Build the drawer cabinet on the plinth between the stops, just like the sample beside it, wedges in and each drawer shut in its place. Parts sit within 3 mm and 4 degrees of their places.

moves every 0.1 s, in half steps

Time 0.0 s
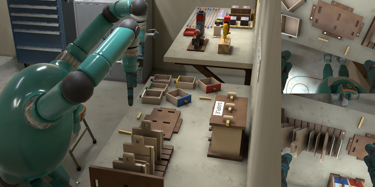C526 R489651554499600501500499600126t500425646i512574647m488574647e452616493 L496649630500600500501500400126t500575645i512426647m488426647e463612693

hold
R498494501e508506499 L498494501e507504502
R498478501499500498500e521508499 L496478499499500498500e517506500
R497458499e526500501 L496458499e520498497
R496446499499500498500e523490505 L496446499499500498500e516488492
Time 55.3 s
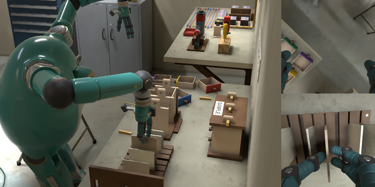C526 R499692540501600504528496596007t500488646i512512646m488512646e438622496 L473653750500600500452500587126t500575645i512426647m488426647e402614763

Rt500505500i500496500
Rt500505500i500496500m500495500
Rt500500499i500496501m500500499
Rt500510495i500493497m500492496
Rt500521488i500485492m500484492
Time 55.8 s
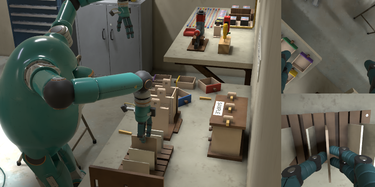C526 R499692540501600504528496596000t500491646i512508647m488509646e438622496 L473653750500600500452500587126t500575645i512426647m488426647e402614763

R500496500t500529482i500480488m500478489
R500474500t500527483
R503448501499494498500
R512422511501472497500e505480507
R524404525504448499500e522478515
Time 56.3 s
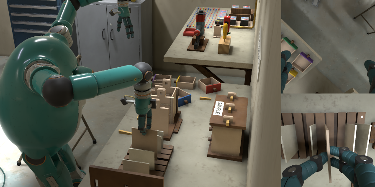C526 R500681541502600504520495598000t500493645i512508646m488508646e437620496 L473653750500600500452500587126t500575645i512426647m488426647e402614763

R536398542504434499500e545482526
R544402559503430497500e562484537
R552418575505436496500
R557436590503440497500
R555456601504438499500
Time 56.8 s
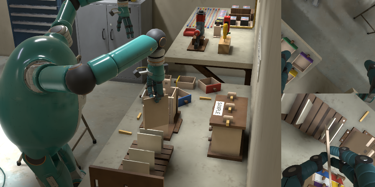C526 R513658558500600509460491591000t500493645i512508646m488508646e455616509 L473653750500600500452500587126t500575645i512426647m488426647e402614763

R550464612505434496500
R541476617505430496500e572494585
R533482618505426496500e564494590
R526488610505430496500e554498587
R521492596505438496500e543502580
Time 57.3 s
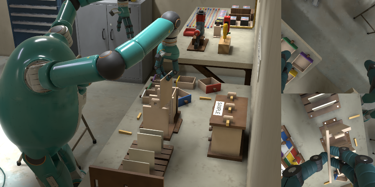C526 R523651589495599513412489547000t500493645i512508646m488508646e475614533 L473653750500600500452500587126t500575645i512426647m488426647e402614763

R515510565503458497500e529508553
R508518535503476497500
R505514513
hold
hold
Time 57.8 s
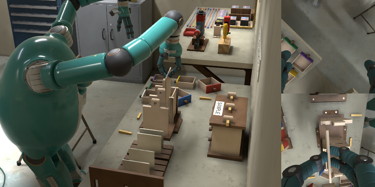C526 R526653599494599513404490527000t500493645i512508646m488508646e479616540 L473653750500600500452500587126t500575645i512426647m488426647e402614763

hold
R499502498
R499506498499500498500
R499508498
R501510497501502497500
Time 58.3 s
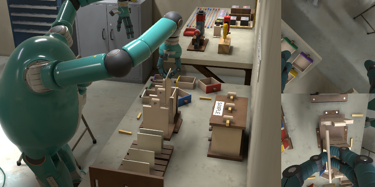C526 R526655599495599513404491527000t500493645i512508646m488508646e479617540 L473653750500600500452500587126t500575645i512426647m488426647e402614763

R502512499501502497500
R500512500
R499510498
R501506496t500525484i500479488
R501506496
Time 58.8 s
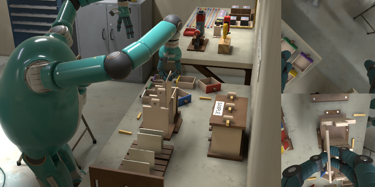C526 R526657598496599514404492528000t500493645i512508646m488508646e479618538 L473653750500600500452500587126t500575645i512426647m488426647e402614763

R499508496
R500510500
R501510504498500501500
R500510506494500502500
R500506506
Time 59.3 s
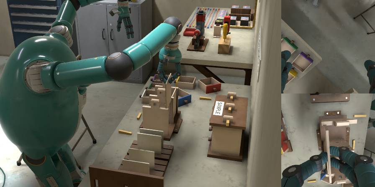C526 R526660599495599511404492528000t500493645i512508646m488508646e479619539 L473653750500600500452500587126t500575645i512426647m488426647e402614763

hold
R500500500
hold
R500502500
R502514506496500501500
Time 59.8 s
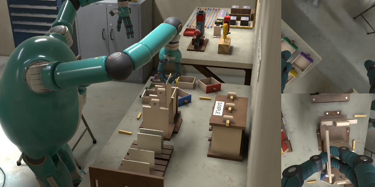C526 R526660599495599511404492528000t500493645i512508646m488508646e480619539 L473653750500600500452500587126t500575645i512426647m488426647e402614763

R503530509492500501500
R505542513490500501500
R505546513491500503500
R503548509492500503500e508514516
R501548504e504514505
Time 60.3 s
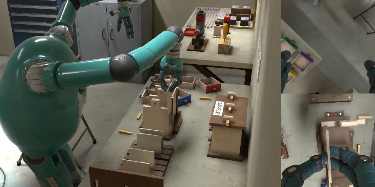C526 R527672602493600503405492529000t500493645i512508646m488508646e482623544 L473653750500600500452500587126t500575645i512426647m488426647e402614763

R500548500e503520497
R500552500e504524494
R500550500
R500548500
R500542500
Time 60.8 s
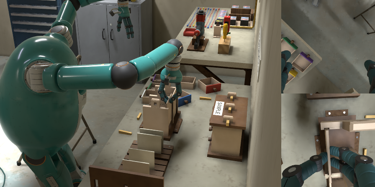C526 R527686602493600503405492529000t500493645i512508646m488508646e483629543 L473653750500600500452500587126t500575645i512426647m488426647e402614763

R500538500
R500524500
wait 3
Rt500516492i500487493m500487494
Rt500503499i500498499m500498499
Rt500499500i500501500m500501500
Rt500498500i500502500m500502500
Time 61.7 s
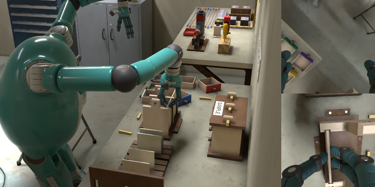C526 R527690602493600503404493529001t500492645i512510646m488510646e483632542 L473653750500600500452500587126t500575645i512426647m488426647e402614763

Rt500497500i500503500m500503500
Rt500493500i500505500m500505500
Rt500493500i500505500m500505500
hold
hold
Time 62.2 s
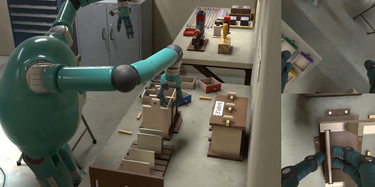C526 R527690602493600503404493529014t500484645i512515646m488515646e483632543 L473653750500600500452500587126t500575645i512426647m488426647e402614763

hold
hold
hold
hold
R500476500
R502454495500504500500t500495500i500504500m500504500
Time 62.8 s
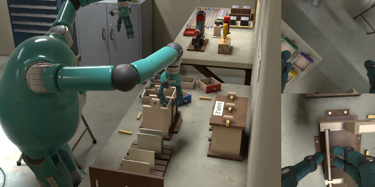C526 R527688602493600503404492529015t500483645i512516646m488516646e483631543 L473653750500600500452500587126t500575645i512426647m488426647e402614763

R512450479500516500500
R521462457498532501500
R534468428498552501500e483478470
R541472405499566498500e480480461
R540482390499568498500e477488453
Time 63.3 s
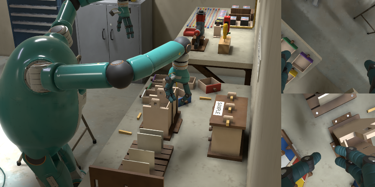C526 R535677584495600505426493567024t500479645i512520646m488520646e480625536 L473653750500600500452500587126t500575645i512426647m488426647e402614763

R534494382498564501500e477496453
R529504379498560501500e475502454
R526504381497556499500e475502458
R522506377497552499500e477502464
R522506376497550499500
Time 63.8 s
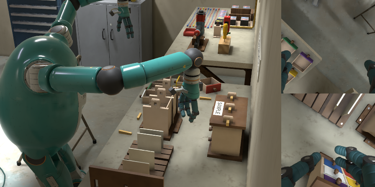C526 R542678550498600505471495596024t500479645i512520646m488520646e473625525 L473653750500600500452500587126t500575645i512426647m488426647e402614763

R522500377497546499500
R521496380499542498500
R518492383499536498500
R516492395498530501500
R512494421498522501500
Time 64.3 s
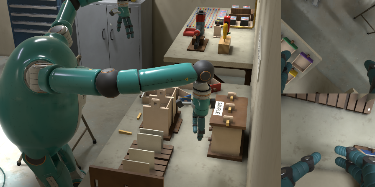C526 R546677522500600505504495600024t500479645i512520646m488520646e473627523 L473653750500600500452500587126t500575645i512426647m488426647e402614763

R509494448497516499500
R506496475
hold
R502500499
hold
